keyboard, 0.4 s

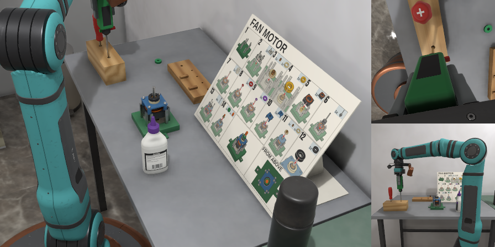R -249 659 1372, 0 100 0, 88 0 47, 42. Camera 889, 0 62 78, 100 0 0

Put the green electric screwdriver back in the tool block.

> f4 x14
